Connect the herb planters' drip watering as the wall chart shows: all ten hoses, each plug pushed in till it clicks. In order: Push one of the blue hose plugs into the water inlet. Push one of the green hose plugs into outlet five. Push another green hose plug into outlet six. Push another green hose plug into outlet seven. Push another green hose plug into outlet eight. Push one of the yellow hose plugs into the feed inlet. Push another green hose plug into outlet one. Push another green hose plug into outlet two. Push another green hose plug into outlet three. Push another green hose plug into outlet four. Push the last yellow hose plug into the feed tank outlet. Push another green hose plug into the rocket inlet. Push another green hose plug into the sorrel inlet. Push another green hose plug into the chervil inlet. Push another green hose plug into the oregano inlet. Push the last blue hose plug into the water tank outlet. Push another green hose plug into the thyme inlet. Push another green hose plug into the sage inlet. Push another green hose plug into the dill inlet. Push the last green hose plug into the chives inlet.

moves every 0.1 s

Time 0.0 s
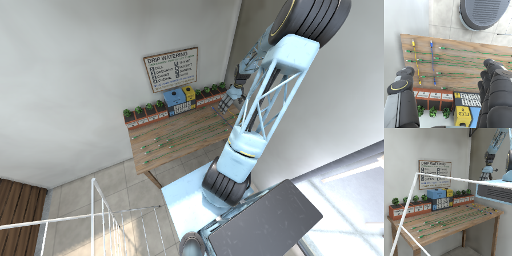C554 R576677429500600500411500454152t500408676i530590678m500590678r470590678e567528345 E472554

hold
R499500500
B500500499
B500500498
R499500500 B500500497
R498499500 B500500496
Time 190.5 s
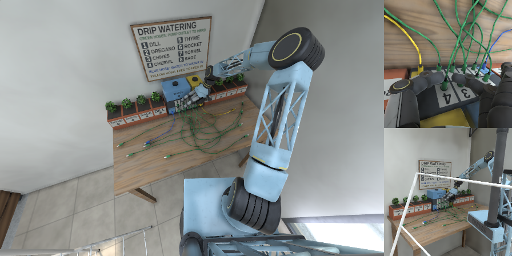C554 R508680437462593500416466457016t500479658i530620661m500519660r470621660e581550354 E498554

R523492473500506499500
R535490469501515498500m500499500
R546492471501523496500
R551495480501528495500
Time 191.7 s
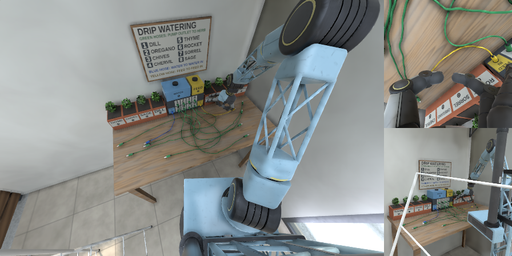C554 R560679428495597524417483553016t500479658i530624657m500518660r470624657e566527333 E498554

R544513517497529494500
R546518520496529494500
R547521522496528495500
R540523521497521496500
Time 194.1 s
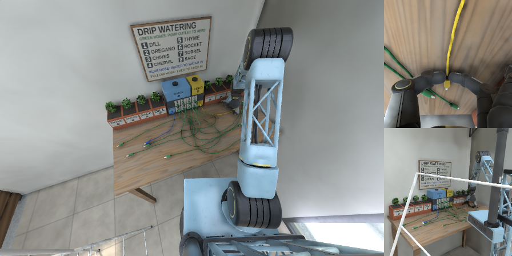C554 R586703441514598515455493589004t500483657i530624657m500511660r470624657e556548357 E498554

Rt500502499i500497503m500495497r500497503
Rt500505497i500494505m500489493r500493506
Rt500508496i500493506m500486491r500493506
Rt500509496i500492506m500486492r500492506
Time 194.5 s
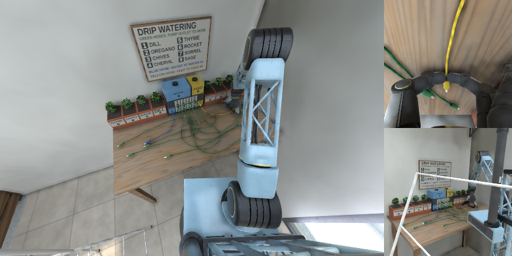C554 R586703441514598515455493589001t500484656i530620661m500508658r470619662e556548357 E498554

Ri500492506r500492506
Ri500492506r500492506
Ri500492505r500492505
Ri500492505r500492505
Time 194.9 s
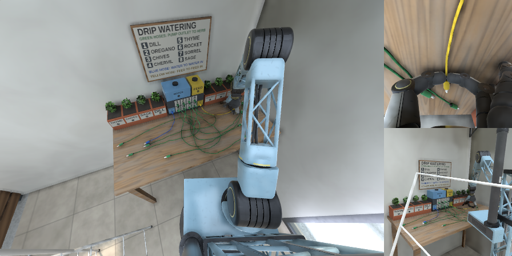C554 R586703441514598515455493589000t500484656i530615665m500507658r470610669e557548357 E498554

R498496496499499500500i500492505m500487493r500493505
R495485490499497500500t500509496i500492505r500492504
R487471482500490500500i500492505r500496502
R477459476500481501500t500508496i500492505m500488493r500500499
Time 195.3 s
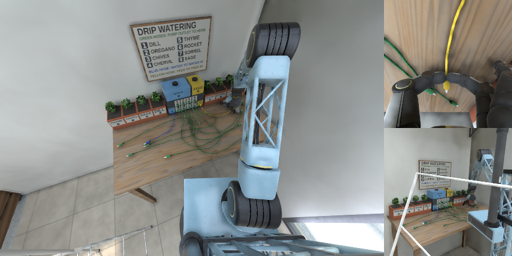C554 R583698437513598516450493586000t500484657i530606670m500508659r470600674e557542352 E498554

R469456475499473501500t500509495i500492504m500486492r500497501
R465460477499470501500i500492504
R462467481498469502500i500493504r500494503
R461471485498470502500r500495502
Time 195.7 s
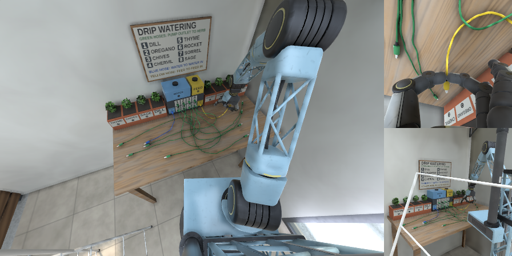C554 R569682428504598519420492560000t500485657i530597675m500507659r470598675e561528336 E498554

R460475488498470502500
R457477490498469502500t500508497i500499500m500489494r500499500
R456479493498469502500t500505498i500503498m500492496r500504498
R455481496498470501500i500507496m500493497r500508496
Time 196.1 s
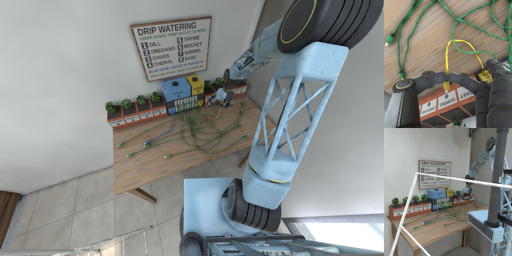C554 R551672424495599516403492521000t500485658i530595676m500508659r470595676e565524329 E498554

R452483501498470501500i500509496m500492496r500509496
R448484505497469501500
R447486512497471501500t500506497i500504498m500490495r500504498
R445489521498474501500
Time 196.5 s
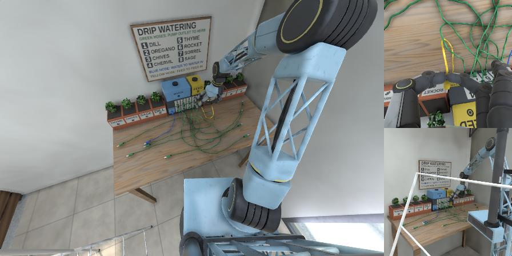C554 R531665426489599509403492479000t500485658i530604672m500508660r470604672e565526332 E498554

R453492525499481501500t500507497i500499500m500489494r500499500
R468497522499491501500t500508496i500498501m500488493r500498501
R485499514t500509496i500497502r500497502
R495500507t500506497i500496502m500491495r500496502
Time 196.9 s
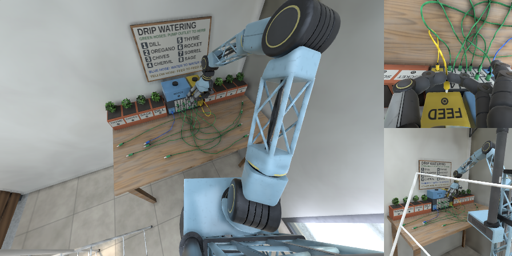C554 R516663434488599505408490462000t500485658i530603672m500508660r470603672e562532340 E498554

Rt500504498i500496502m500494497r500496502
Ri500500499m500495497r500500499
R500499499i500504498r500504498
Ri500505497m500494497
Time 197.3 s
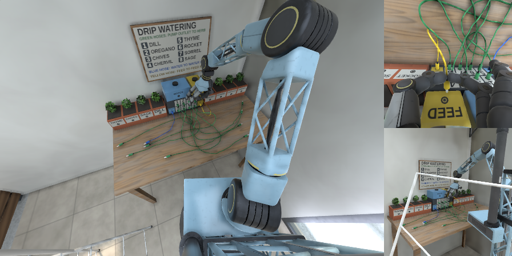C554 R516663435487599506408490463000t500485658i530601673m500508661r470601673e562532340 E498554

hold
Rt500505498i500498501m500492496r500498501
R500499499t500505497i500495503r500495503
Ri500493504r500493503
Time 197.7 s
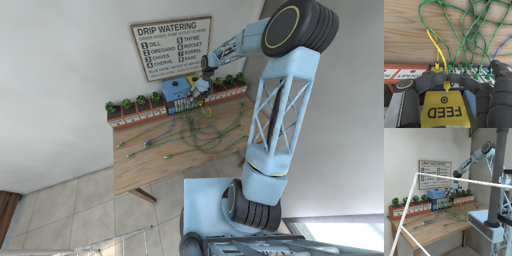C554 R516663434487599506408490463000t500485658i530601673m500508661r470601673e562532340 E498554

Rt500504498i500497502m500494497r500497502
Ri500502499r500502499
Ri500505497r500505497
R500499502
R500497504500501500500i500501500m500492496r500501500
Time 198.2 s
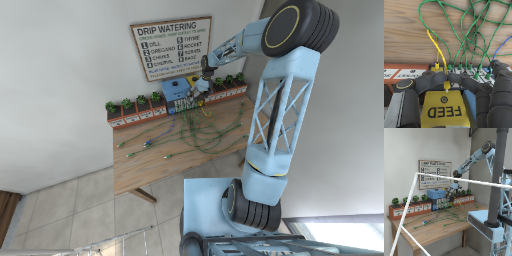C554 R516663435487599506408490463000t500485658i530602672m500508661r470602672e562532340 E498554

R500496505t500505497i500496502m500492495r500497502
R500496504500501500500t500504498i500494503m500493496r500495503
R500496504500501500500i500499500m500494497r500499501
R500496505i500504498r500503498
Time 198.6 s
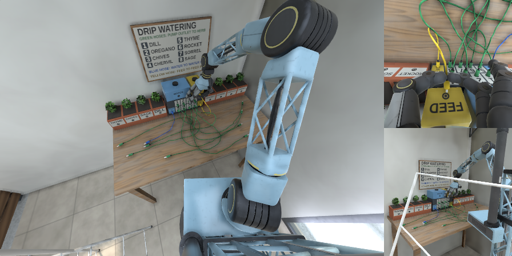C554 R516661436487599506407490464000t500485658i530599674m500508661r470600674e562532340 E498554

R499497505500501500500
R499499505i500505498r500504497
R498499505
R498499505
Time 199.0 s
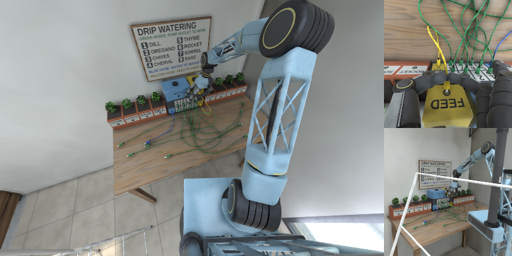C554 R516661439487599506407490465000t500485658i530605671m500508661r470604671e561533341 E498554

R497498505501498500500
R497498504503495501500i500501499r500502499
R496497504503494501500
R496497505503495501500i500502498r500503499
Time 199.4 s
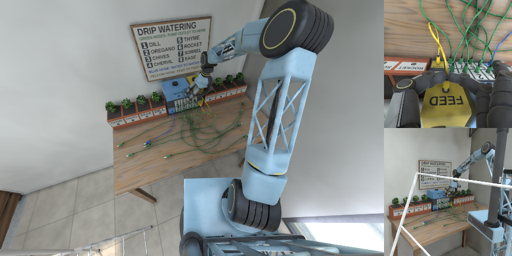C554 R515660440486599508409491460000t500484659i530606671m500508661r470606670e562533342 E498554

R495497507503495502500i500503498r500503498
R496498506503496502500t500505497i500504498m500493496r500503498
R495497507
R494498509t500506496i500501500m500492495r500501500
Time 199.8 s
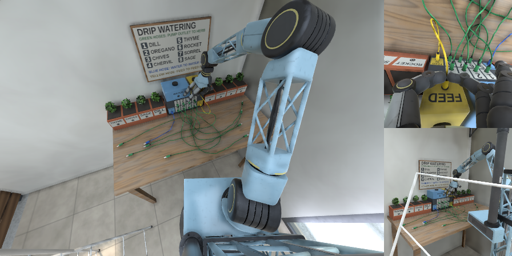C554 R514660441484598510411490456001t500484659i530610668m500508661r470609668e563533342 E498554

R493498510501499500500t500507496i500499500m500491495r500500501
R495499509t500506496i500500499m500493496r500498501
R494498509t500505497i500501499m500494497r500500499
Ri500503498r500502498
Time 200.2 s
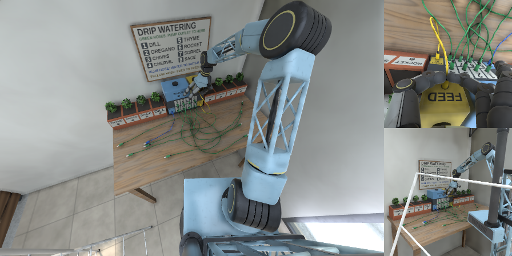C554 R514660443485598509411490456000t500484659i530610668m500508660r470608669e562534344 E498554

Ri500503498r500505497
hold
R495497508i500502499
R496498505t500503498i500504497m500498498r500503498
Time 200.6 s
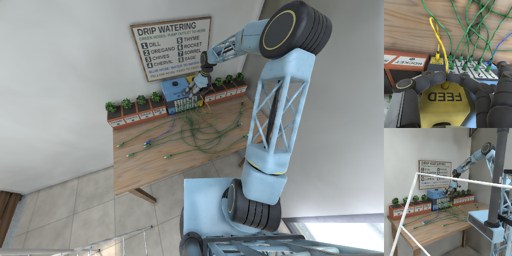C554 R514660443485598509411491456000t500484659i530613666m500508660r470613666e563534343 E498554

R498499502t500499498i500508494m500505499r500508494
R500499499t500496499i500511492m500510500r500511491
R502499496t500495499i500509493m500511500
R503498493m500507501
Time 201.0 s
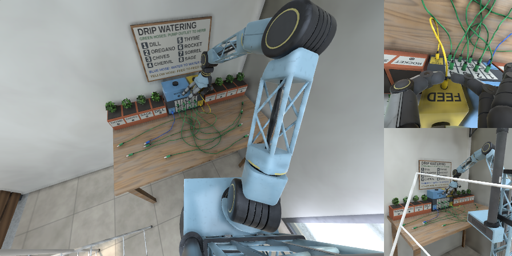C554 R514660441484598510411491455013t500480658i530624657m500517660r470623658e563533342 E498554

R505497489
R511491478500501500500
R519484465500502500500
R530479454500505500500e505468452
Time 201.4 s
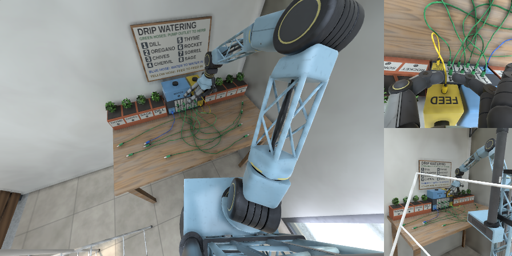C554 R520655430485598511410491457016t500479658i530625657m500518660r470624657e565527333 E498554

R539478451500508500500
R549482455500509500500
R558487463499510500500
R565495475499511500500
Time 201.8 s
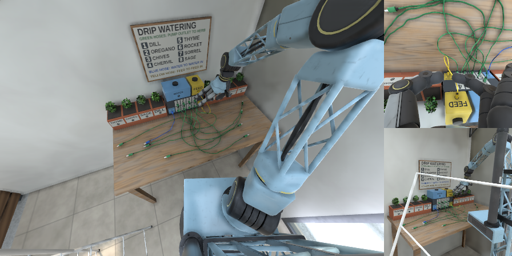C554 R541648414486598514405491469016t500479658i530625657m500518660r470625657e567515312 E498554

R568501486499512500500
R570508498500513499500
R570513509500513499500
R566518517500513499500
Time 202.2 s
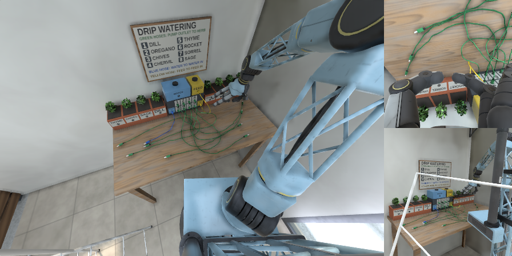C554 R569652414489598517401491487016t500479658i530625657m500518660r470625657e574515308 E498554

R564522523500513499500
R560526529500513499500
R557529533501513499500
R552531537501513499500
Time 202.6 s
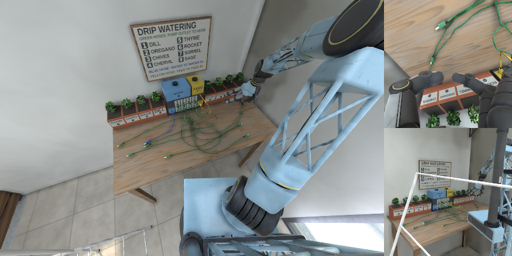C554 R593663425492598518400491505016t500479658i530625657m500518660r470625657e585523319 E498554

R548533540501512499500
R544536544501511498500
R540538546501511498500
R534539549501511499500
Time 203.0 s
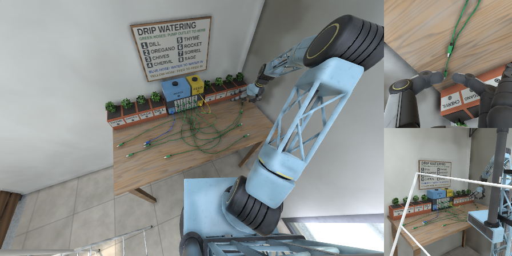C554 R611678443496598518403492521016t500479658i530625657m500518660r470625657e594539336 E498554

R528540549502509499500
R520536542502506499500
R512527531502504498500
R504513517
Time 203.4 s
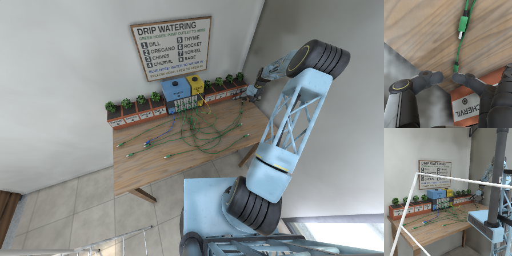C554 R619691458498598520405493529016t500479658i530625657m500518660r470625657e598556351 E498554

R499505507
hold
hold
R499500500500500500500
hold
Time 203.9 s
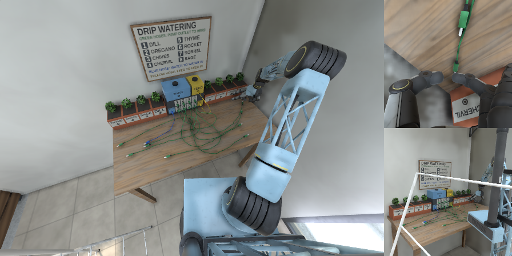C554 R619691459499598520404493529016t500479658i530625657m500518660r470625657e598557352 E498554

R497502500t500498500m500502500
R492506500
R488511500
R487515500500501500500
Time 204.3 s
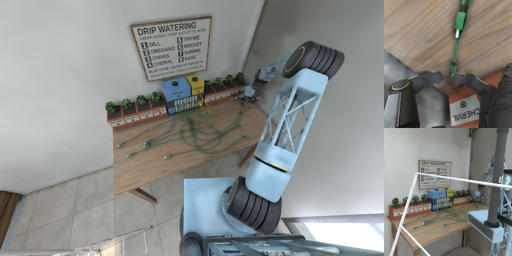C554 R617694459499598520405493529019t500478658i530625657m500520660r470625657e597558353 E498554

R489518500
R493519500
R496518500
R498517500
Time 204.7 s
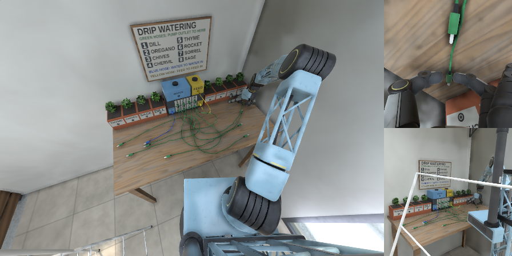C554 R613701459499598520405493530020t500477658i530625657m500520660r470625657e595561356 E498554

R499513500
hold
Rt500503502m500496500
Rt500504502m500495500
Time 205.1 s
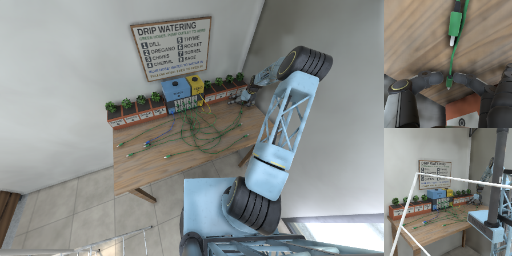C554 R613704459500598520405494530018t500478656i530625657m500520660r470625657e595562357 E498554

Rm500495500
Rm500495500
Rt500502502m500495500
Rm500495500
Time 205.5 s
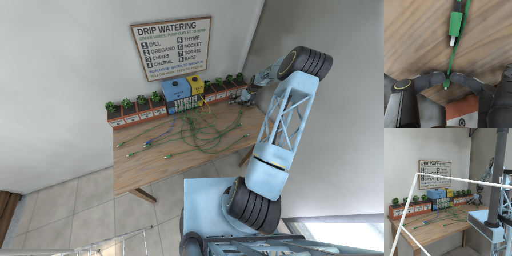C554 R613703459500598520405494530008t500482657i530625657m500514660r470625657e595562357 E498554

Rt500498501m500499500
Rt500501499i500498501m500495497r500498502
Rt500504498i500495505m500491494r500493506
Rt500507497i500493506m500487492
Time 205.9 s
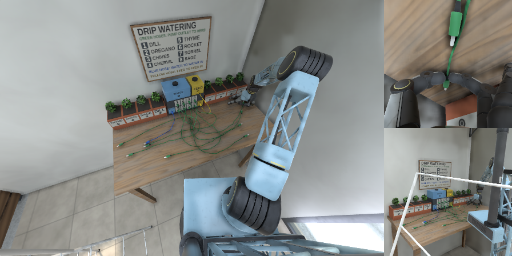C554 R613704459500598520405494530005t500482656i530622659m500510659r470623659e595562357 E498554

Ri500492506m500489494r500492506
Rt500508498i500492506m500489495r500492506
Ri500492506m500489495r500492506
Ri500492506r500492505
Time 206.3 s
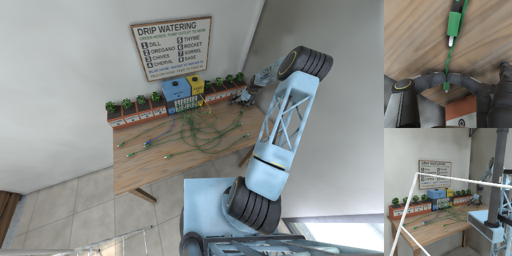C554 R613704459499598520405493530000t500484656i530616664m500508658r470613666e596562357 E498554

Rt500508497m500488494r500492505
R498496498t500509497i500492505r500492505
R497483495500499500500i500492505r500492505
R489467489500495502500i500492505m500487493r500492504
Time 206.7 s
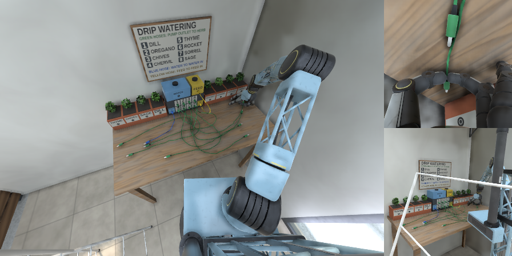C554 R612701458499598520405493529000t500485657i530610668m500508659r470603672e596560355 E498554

R476455482500489504500t500506497i500492505m500490495
R460458477499483506500t500505498i500492505m500492496r500496502
R445470476498480508500t500506497i500492505m500490495r500496502
R436485477497478510500t500508496m500488493e504488487
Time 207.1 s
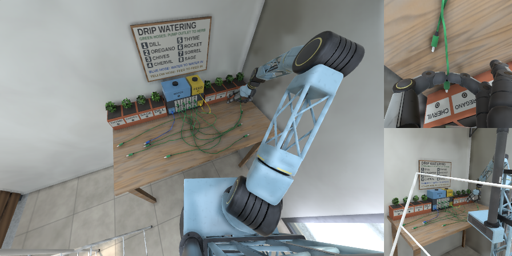C554 R597686450487598518401486509000t500485657i530601674m500508660r470597676e598548345 E498554

R432495480497477510500i500497501m500487493e504498496
R429503484496477510500t500510495i500500499m500485491r500499500
R429509489495478509500i500500499
R431514495495480508500i500497501
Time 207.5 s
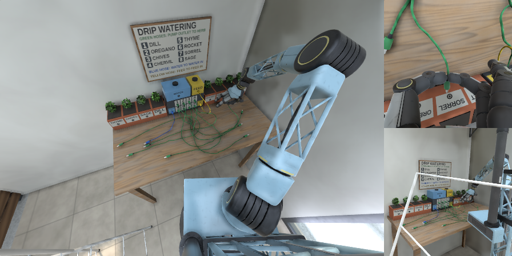C554 R569686443471596507406473480000t500486657i530598675m500508659r470594677e598550346 E498554

R432516501496483507500
R442516504497488505500
R460512506498494503500t500508496i500498501m500487493
R478507505t500507497m500489494
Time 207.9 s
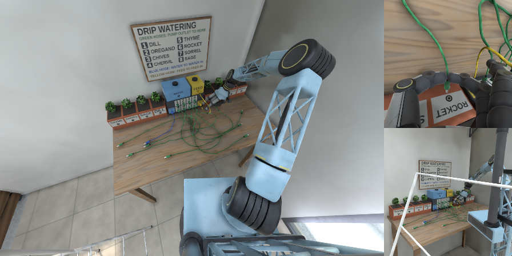C554 R546692444465594497413466465000t500486658i530595676m500508660r470594676e593558355 E498554

Rt500506497m500490495
Rt500504498m500493497r500499500
Rm500493496
R500500500m500492496r500501500
